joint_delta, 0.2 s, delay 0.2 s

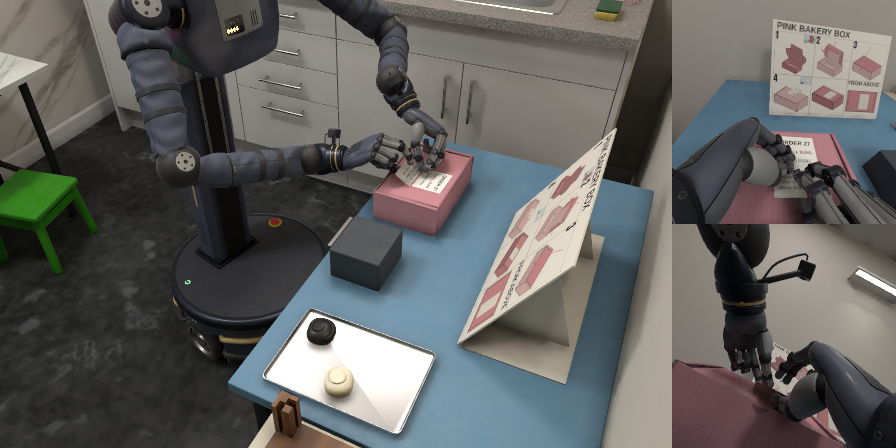R joints 39 22 -85 90 -75 -52 123, 560 66 103, 79 45 -42, 42 11 90, 20, tips 15 26 124, 24 62 125, 6 61 126, -10 40 66, -22 40 59. L joints 37 38 -57 106 11 -56 108, 594 97 93, 32 -59 -74, -88 -47 -1, 0, tips 16 -41 124, 23 -50 125, 6 -48 124, -10 -41 60, -22 -40 55. Torso joints 679. Base. Camera 1228 -882 890, -53 56 -64, 75 67 -3

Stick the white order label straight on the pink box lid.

R502503503507506503492505t497495501i500500500m500500500r500499500l500499501 L496498499493496506500500t500496499i499502499m500499501r500500500l501500500 B500500500
